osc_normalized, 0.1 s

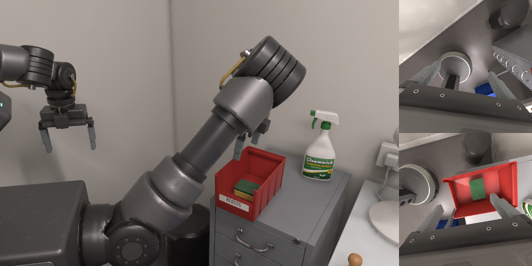R 426 -583 954, 12 13 -98, 73 -69 0, 110. L 452 -69 988, 0 0 -100, 0 -100 0, 110. Camera -370 -316 1417, 88 -14 -45, -15 -99 0

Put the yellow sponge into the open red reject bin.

done
